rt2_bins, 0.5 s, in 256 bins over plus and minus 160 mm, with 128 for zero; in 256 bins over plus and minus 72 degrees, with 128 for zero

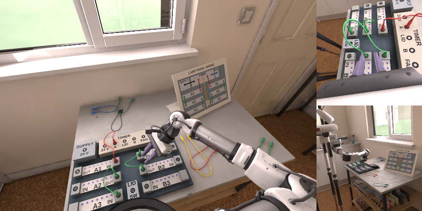R 538 -54 94, -12 66 -75, 98 18 0, 26. Base. Camera 249 -23 670, 70 -20 -69, -28 -96 0

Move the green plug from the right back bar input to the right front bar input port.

0 161 124 136 122 127 112 194 128 128 128
